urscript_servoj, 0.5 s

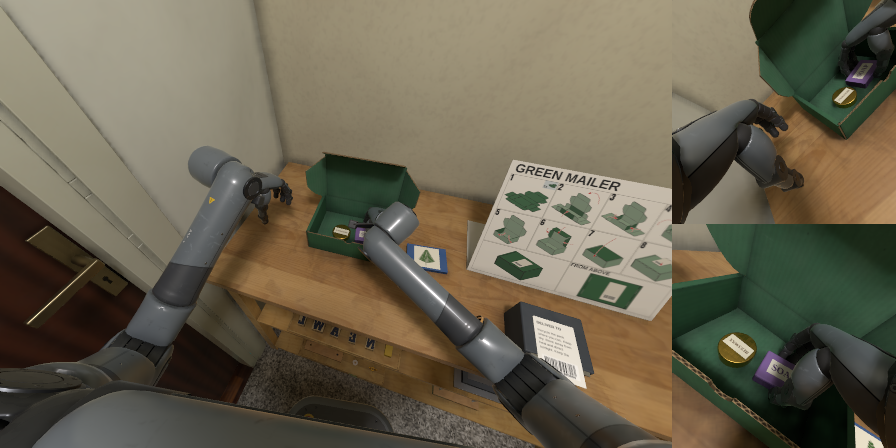R joints 23 18 -43 96 6 -68 56, 590 -19 24, 1 17 -98, 100 1 1, 46, tips 17 16 124, 26 78 125, 6 79 124, -15 78 121. L joints 13 27 -7 117 32 -85 3, 562 236 127, -1 1 -100, -93 37 1, 69, tips 16 -4 124, 27 -89 125, 6 -90 125, -16 -90 121. Torso joints 686. Base. Head 8 50. Camera 127 11 617, 64 9 -77, 14 -99 0
servoj([0.4095, 0.3143, -0.7501, 1.6680, 0.0973, -1.1885, 0.9761]) # right
rq_move(133) # right
set_thumb([0.017, 0.016, 0.124]) # right
set_index([0.026, 0.078, 0.125]) # right
set_middle([0.006, 0.079, 0.124]) # right
set_ring([-0.015, 0.078, 0.121]) # right
servoj([0.2198, 0.4720, -0.1307, 2.0385, 0.5507, -1.4869, 0.0514]) # left
rq_move(71) # left
set_thumb([0.016, -0.004, 0.124]) # left
set_index([0.027, -0.089, 0.125]) # left
set_middle([0.006, -0.090, 0.125]) # left
set_ring([-0.016, -0.090, 0.121]) # left
set_torso([0.686])
set_base([0.000, 0.000, 0.0000])
set_head([0.1408, 0.8741])

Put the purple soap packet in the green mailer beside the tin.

servoj([0.4086, 0.3148, -0.7495, 1.6701, 0.0970, -1.1890, 0.9760]) # right
rq_move(109) # right
set_thumb([0.016, 0.011, 0.124]) # right
set_index([0.027, 0.083, 0.125]) # right
set_middle([0.006, 0.084, 0.124]) # right
set_ring([-0.015, 0.082, 0.121]) # right
rq_move(70) # left
set_index([0.027, -0.090, 0.125]) # left
set_base([0.000, 0.000, 0.0003])
set_head([0.1434, 0.8732])
